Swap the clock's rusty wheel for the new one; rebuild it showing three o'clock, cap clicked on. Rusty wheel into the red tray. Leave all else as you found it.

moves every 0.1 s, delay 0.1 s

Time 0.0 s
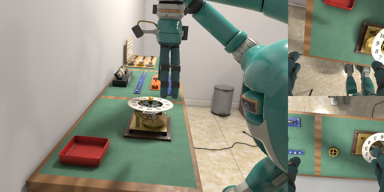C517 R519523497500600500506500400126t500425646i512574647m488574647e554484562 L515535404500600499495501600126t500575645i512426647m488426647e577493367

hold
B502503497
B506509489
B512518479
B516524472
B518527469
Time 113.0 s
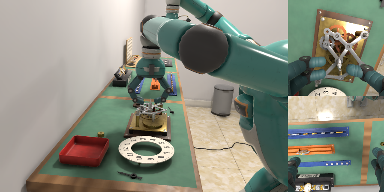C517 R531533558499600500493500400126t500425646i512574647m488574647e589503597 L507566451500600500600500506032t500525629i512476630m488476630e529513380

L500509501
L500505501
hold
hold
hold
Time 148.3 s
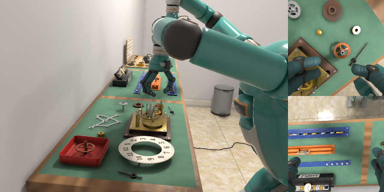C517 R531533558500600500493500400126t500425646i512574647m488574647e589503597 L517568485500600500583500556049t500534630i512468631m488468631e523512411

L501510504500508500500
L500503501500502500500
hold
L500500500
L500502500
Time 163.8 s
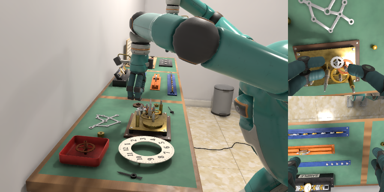C517 R531533558499600500493500400126t500425646i512574647m488574647e589503597 L497563459499600501529499596036t500527630i512475630m488474630e526510389

L468513500500540500500
L467514500500541501500
L468516499500540501500
L471518500500537501500
L476519500499532501500
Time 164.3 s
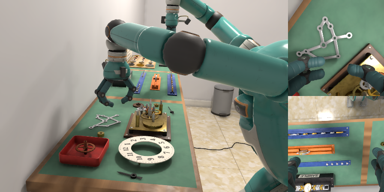C517 R531533558500600500493500400126t500425646i512574647m488574647e589503597 L480570459500600501586499551036t500527630i512475630m488474630e522518398

L483517500499522501500
L490514500500512501500
L496508500500506501500
L499503500
hold
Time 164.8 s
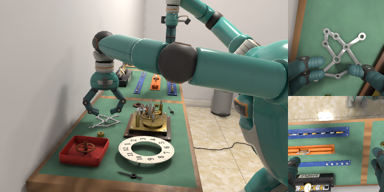C517 R531533558500600500493500400126t500425646i512574647m488574647e589503597 L472578459500600500599500517036t500527630i512475630m488474630e521524403

hold
L499506500500502500500t500498500i500501500m500502500
L498511499500503500500
L499514499500503500500
L499513499i500501500
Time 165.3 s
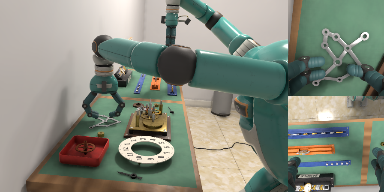C517 R531533558500600500493500400126t500425646i512574647m488574647e589503597 L471581459500600500599500514033t500525629i512475630m488476630e520525403

L500511500
L500507500
L500503500
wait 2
Lt500496500i500505500m500505500
hold
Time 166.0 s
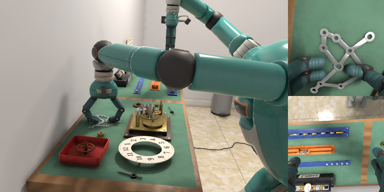C517 R531533558499600500493500400126t500425646i512574647m488574647e589503597 L471585459500600500599501513032t500525629i512476630m488476630e520527403

Lt500496500
Li500504501m500504501
Lt500498501i500504501m500504501
Lt500497501i500504501m500504501
Lt500496500i500505500m500505500
Lt500500499i500501499m500501499
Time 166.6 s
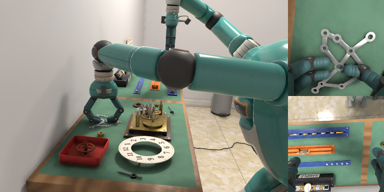C517 R531533558499600500493500400126t500425646i512574647m488574647e589503597 L471585459499600500599501513020t500520630i512483631m488483631e520527403

Lt500498498i500503498m500502498
Lt500496497i500504497m500504497
L501501500i500504498m500504498
L501497500t500495498
L501488500
L502476500
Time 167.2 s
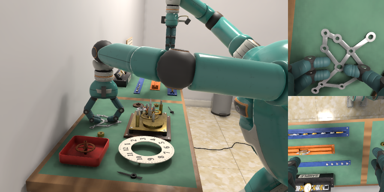C517 R531533558500600500493500400126t500425646i512574647m488574647e589503597 L471585459500600500599500513020t500520629i512483630m488483630e520527403

L509466498500501500500
L519458496e505475486
L530456494500501500500e508471481
L540459493500502499500
L548468491500503499500
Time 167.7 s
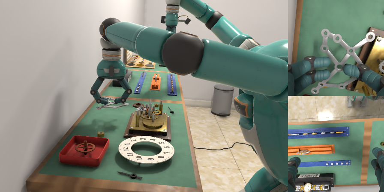C517 R531533558499600500493500400126t500425646i512574647m488574647e589503597 L479566457499600500599501511020t500520629i512483630m488483630e523516397

L552475490500503500500
L549487490499502499500
L541499492
L527507495500501499500
L511510498500501499500
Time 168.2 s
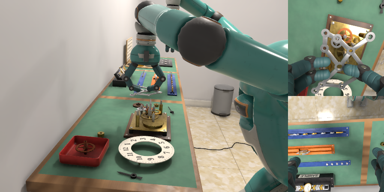C517 R531533558499600500493500400126t500425646i512574647m488574647e589503597 L505556452499600499600501507020t500520629i512483630m488483630e529509383

L502508500
hold
hold
hold
L500502500500500499500
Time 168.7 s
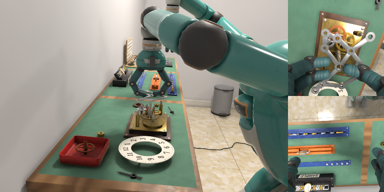C517 R531533558500600500493500400126t500425646i512574647m488574647e589503597 L508559451500600499600500507020t500520629i512483630m488483630e529511381

L500505501501500498500
L500511501501500498500e499503500
L500515500e499503500
L500515500
L500513499
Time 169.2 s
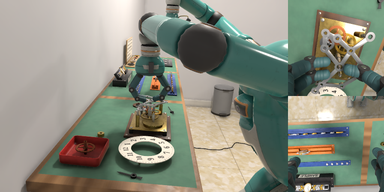C517 R531533558499600500493500400126t500425646i512574647m488574647e589503597 L508564452502600499600498507020t500520629i512483630m488483630e528512381

L500510500
L500508500
L500508500
L500508500
hold
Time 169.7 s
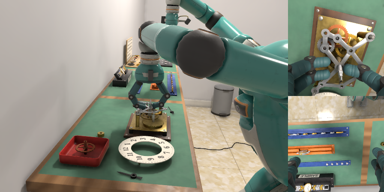C517 R531533558500600500493500400126t500425646i512574647m488574647e589503597 L507570452502600500600498507020t500520629i512483630m488483630e528515380

hold
hold
Lt500497499i500502499m500502499
Lt500500501i500501500m500501500
Lt500502500i500498500m500498500
Lt500503500i500497500m500497500
L500501500t500505500i500495500m500495500
Li500494500m500494500
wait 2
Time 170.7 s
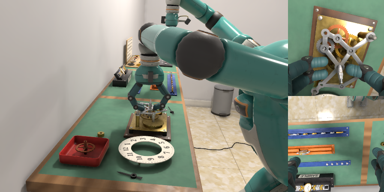C517 R531533558500600500493500400126t500425646i512574647m488574647e589503597 L508570452502600500600498507029t500525629i512479630m488479630e528515380

hold
hold
L500498500
L500493500
L500487500
L500481500
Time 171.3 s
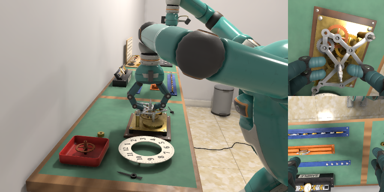C517 R531533558500600500493500400126t500425646i512574647m488574647e589503597 L508569452502600500600498507033t500526629i512476630m488476630e528515381

L501480506500495500500
L502485516500485500500
L505494529499473500500
L507502541499462500500e493490535
L509507548500456500500e494490540
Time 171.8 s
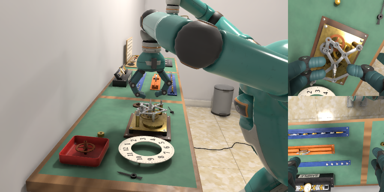C517 R531533558500600500493500400126t500425646i512574647m488574647e589503597 L509561459502600500596498529033t500526629i512476630m488476630e527511387

L509510551500453500500
L509514551500451500500
L509516551500451501500
L509518549500454501500
L509521547500456500500e504502547
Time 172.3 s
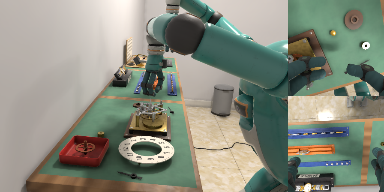C517 R531533558500600500493500400126t500425646i512574647m488574647e589503597 L513567486501600500539499592033t500526629i512476630m488476630e524508412

L507521538500464500500
L505518524500477500500
L502513512500487500500
L500506504
hold
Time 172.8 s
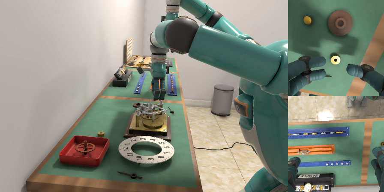C517 R531533558500600500493500400126t500425646i512574647m488574647e589503597 L517577503500600500483500599033t500526629i512476630m488476630e526510430

hold
hold
L501509499
L502517498
L501517499
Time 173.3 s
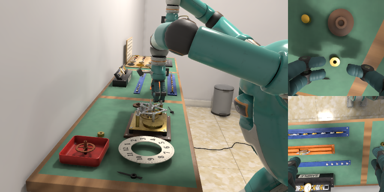C517 R531533558499600500493500400126t500425646i512574647m488574647e589503597 L517580503500600500483500599033t500526629i512476630m488476630e526511430

L500513499
L500507500
hold
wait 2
Lt500493500i500505500m500505500
hold
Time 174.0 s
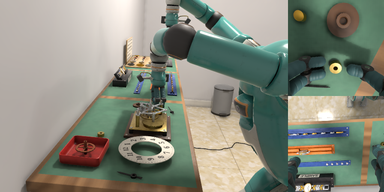C517 R531533558500600500493500400126t500425646i512574647m488574647e589503597 L517585503500600500483500599032t500525629i512476630m488476630e525514430

Li500505500
Li500505500m500505500
Lt500499500i500505500m500505500
Lt500498500i500505500m500505500
Lt500497500i500505500m500505500
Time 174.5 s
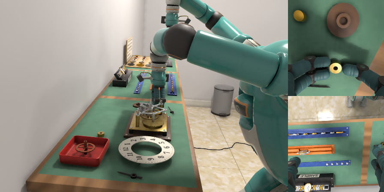C517 R531533558500600500493500400126t500425646i512574647m488574647e589503597 L517585503500600500483500599018t500518629i512484630m488484630e525514430

Lt500496500i500505500m500505500
Lt500499500i500505500m500505500
Lt500500499i500501499m500500499
Lt500498498i500502499m500501499
Lt500495497i500502498m500502498
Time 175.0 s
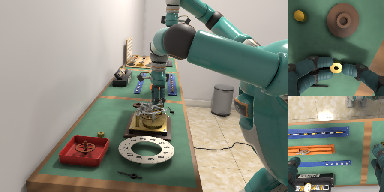C517 R531533558500600500493500400126t500425646i512574647m488574647e589503597 L517585503500600500483500599013t500518630i512488631m488488631e525514430

L500498500i500503498m500503498
L500494500t500495498i500505498m500504498
L500491498500495500500
L500489494500486500500
L500487489500476500500
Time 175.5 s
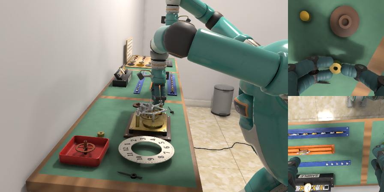C517 R531533558500600500493500400126t500425646i512574647m488574647e589503597 L517582502500600500477500597011t500516629i512488631m488487630e525513430

L500486484500467500500
L501486482500461499500e504479484
L501486481499458499500e505480484
L501486481499457499500e505482483
L500487480500457499500e505483482
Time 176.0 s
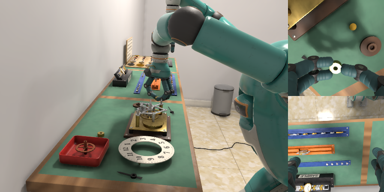C517 R531533558500600500493500400126t500425646i512574647m488574647e589503597 L518575493500600500421500561011t500516629i512488631m488487630e527504422

L500487480500457500500e507481483
L501489480499456499500
L501489481499457499500
L500489481499457499500
L500489481500457499500
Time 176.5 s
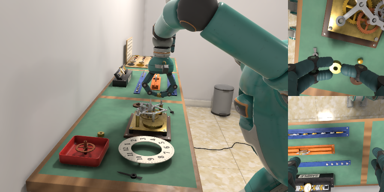C517 R531533558500600500493500400126t500425646i512574647m488574647e589503597 L518568482500600500401500483011t500516629i512488631m488487630e530494412

L501490481500457500500
L501491481499457500500e513482486
L501491480499456499500t500496499i500505496m500505498e514482487
L501492481500458499500e513484486
L500494482500459500500
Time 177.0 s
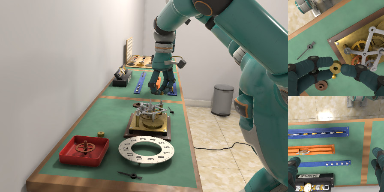C517 R531533558500600500493500400126t500425646i512574647m488574647e589503597 L518563472501600500446501416011t500516629i512488631m488488630e537485403

L500498484500464500500
L500502488500473499500
L500505492500483499500
L500507496500492500500
L500506499
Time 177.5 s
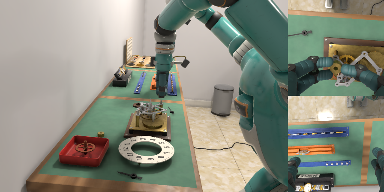C517 R531533558500600500493500400126t500425646i512574647m488574647e589503597 L518563465501600501494501400011t500516629i512488630m488488630e541481398

hold
L500501501
hold
L500500500
L500501500
L501502501
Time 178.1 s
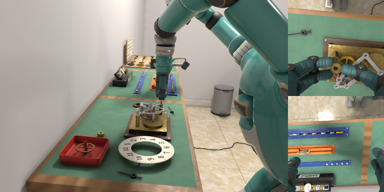C517 R531533558500600500493500400126t500425646i512574647m488574647e589503597 L518565465500600501495501400011t500516629i512488630m488488630e541481398

L501504502
L500506501
L500507500
L500507500
L500506500500502500500
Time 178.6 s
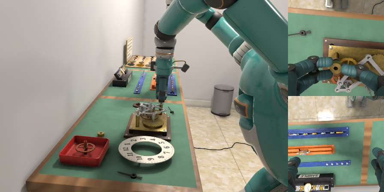C517 R531533558500600500493500400126t500425646i512574647m488574647e589503597 L519567465500600501494501400011t500516629i512488630m488488630e540482399

L500503500499505500500
L500502500499513501500
L500502500499523501500
L500501500500535500500
L500501500500548500500
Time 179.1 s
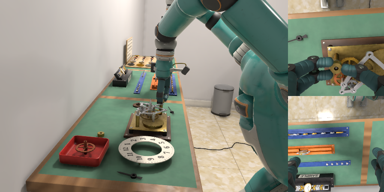C517 R531533558499600500493500400126t500425646i512574647m488574647e589503597 L519568465499600500475500403012t500517629i512488630m488488630e538483399

L500502500500555500500e492513494
L500502500500557500500
L500501500500557501500
L500501500500558501500
L500502500500558501500e493513496
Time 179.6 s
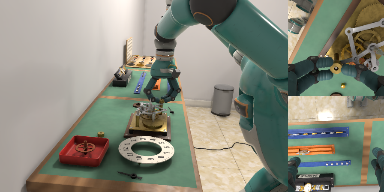C517 R531533558500600500493500400126t500425646i512574647m488574647e589503597 L519568465500600500405500468012t500517629i512488630m488488630e534491395

L500502500500557501500
L500501500500558501500
L500502500500557500500e494512499
L500502500500557500500
L500502500500557501500
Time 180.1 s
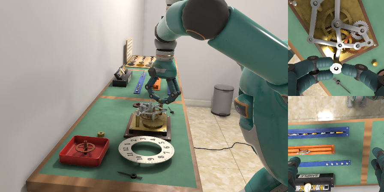C517 R531533558499600500493500400126t500425646i512574647m488574647e589503597 L519568465500600500427500568012t500517630i512488630m488488630e531498393

L500502500500557501500e495512497
L500502500500557501500
L500502500500557501500e496510498
L500502500500558500500
L500502500500558500500
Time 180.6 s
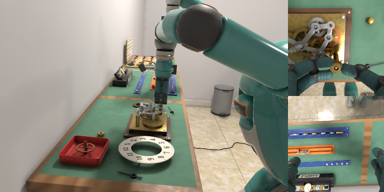C517 R531533558499600500493500400126t500425646i512574647m488574647e589503597 L519568465500600500525500597012t500517630i512488630m488488630e528504392

L500502500501557500500e497509499
L500502500501558500500i500505498
L500502500500557501500
L500502500500557501500
L501502500500557500500e497509500
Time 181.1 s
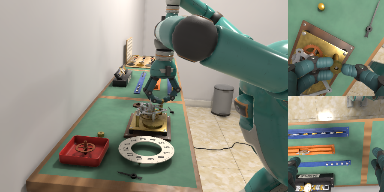C517 R531533558500600500493500400126t500425646i512574647m488574647e589503597 L518568465500600500597500524012t500517630i512488630m488488630e526509391

L501502500500557500500
L501502500500558500500
L501502500500558500500e497511500
L501502500500558500500
L501502500500549500500e498507501
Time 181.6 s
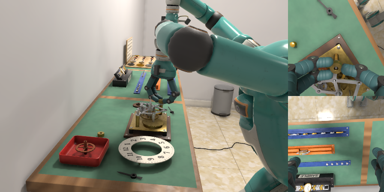C517 R531533558500600500493500400126t500425646i512574647m488574647e589503597 L518568465499600500567500425012t500517630i512488630m488488630e525514391

L501502500500535500500
L501502500500521500500
L501502500500510500500
hold
hold
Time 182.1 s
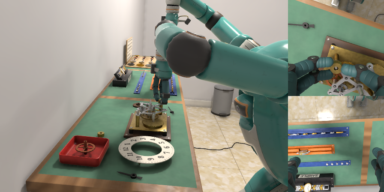C517 R531533558500600500493500400126t500425646i512574647m488574647e589503597 L518568466499600501516501401012t500517630i512488630m488488630e524517391

L501500499499498499500t500496499i500503499m500503499
L501499498499494499500t500499500i500501500m500501500
L501499498500485499500t500501500i500499500m500499500
L501500499500474500500t500503499i500498499m500499499
L501500500499460500500t500504499i500497499m500498499e502492499
